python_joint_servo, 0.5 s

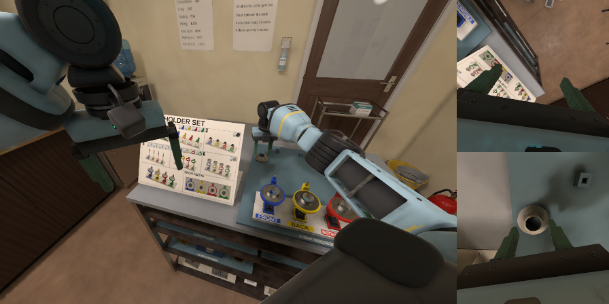R joints 101 35 -60 36 66 -95 -156, 645 -462 921, -1 0 -100, -45 -89 0, 55. L joints 123 9 -66 91 101 -115 86, 432 5 1161, 0 0 -100, 0 100 0, 110. Torso joints 432. Base. Camera 178 -39 1358, 72 -37 -59, -45 -89 0
right.servo_j([1.766, 0.608, -1.047, 0.627, 1.145, -1.656, -2.721])
right.gripper.move(0.055)
left.servo_j([2.152, 0.159, -1.150, 1.582, 1.755, -2.008, 1.499])
left.gripper.move(0.110)
torso.move(0.432)
base.move(0.000, 0.000, 0.000)

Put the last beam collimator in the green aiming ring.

right.servo_j([1.731, 0.601, -1.041, 0.609, 1.140, -1.617, -2.723])
